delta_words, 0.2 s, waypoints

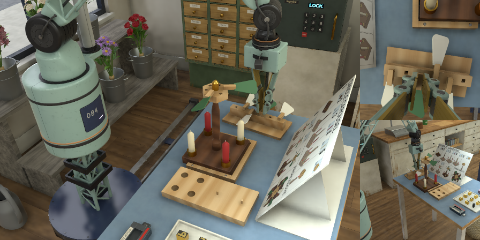R 242 753 1109, 1 100 -2, -82 2 57, 11. Camera 1666, -4 58 81, 100 7 0

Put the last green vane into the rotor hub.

R up 13 tipaway 0 close 11
